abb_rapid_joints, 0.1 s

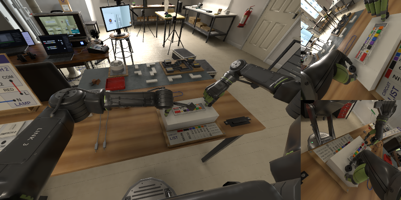R joints 88 61 -100 59 131 -93 -113, 457 -422 97, 1 2 -100, -30 95 2, 19, tips 15 23 124, 15 71 125, 6 43 74, -10 40 66, -21 39 60. L joints 83 -1 -94 92 46 -74 75, 444 -162 95, 1 0 -100, -90 44 0, 20, tips 16 -23 125, 15 -71 125, 6 -44 74, -10 -40 66, -22 -39 59. Torso joints 446. Camera 103 -16 565, 68 -11 -73, -16 -99 0
T_ROB_R: MoveAbsJ [88.4,61.0,-100.5,59.2,130.9,-92.7,-112.7], vmax, fine, tool0;
T_ROB_R: g_MoveTo 19.5;
T_ROB_R: Set_thumb [15.2,22.7,124.4];
T_ROB_R: Set_index [14.9,71.2,125.4];
T_ROB_R: Set_middle [6.1,43.2,74.2];
T_ROB_R: Set_ring [-9.9,40.3,66.1];
T_ROB_R: Set_little [-21.5,38.6,60.0];
T_ROB_L: MoveAbsJ [82.6,-1.3,-94.1,92.4,46.4,-74.4,74.6], vmax, fine, tool0;
T_ROB_L: g_MoveTo 19.7;
T_ROB_L: Set_thumb [15.6,-22.6,124.6];
T_ROB_L: Set_index [15.5,-71.1,125.5];
T_ROB_L: Set_middle [6.5,-43.6,74.4];
T_ROB_L: Set_ring [-9.9,-40.3,65.8];
T_ROB_L: Set_little [-21.7,-39.5,59.4];
Set_torso [446.1];

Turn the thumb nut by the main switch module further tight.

T_ROB_R: MoveAbsJ [88.9,52.1,-102.6,51.4,124.0,-106.3,-136.1], vmax, fine, tool0;
T_ROB_R: g_MoveTo 19.2;
T_ROB_R: Set_thumb [15.0,22.8,124.4];
T_ROB_R: Set_index [14.8,70.9,125.3];
T_ROB_R: Set_middle [5.7,43.8,74.1];
T_ROB_R: Set_ring [-9.9,40.4,65.8];
T_ROB_R: Set_little [-21.2,38.6,60.0];
T_ROB_L: MoveAbsJ [79.3,-7.4,-91.2,88.1,42.0,-89.9,90.0], vmax, fine, tool0;
T_ROB_L: Set_thumb [15.5,-22.7,124.6];
T_ROB_L: Set_index [15.8,-70.8,125.5];
T_ROB_L: Set_middle [6.4,-44.0,74.2];
T_ROB_L: Set_ring [-9.9,-40.2,65.9];
T_ROB_L: Set_little [-21.5,-39.3,58.9];
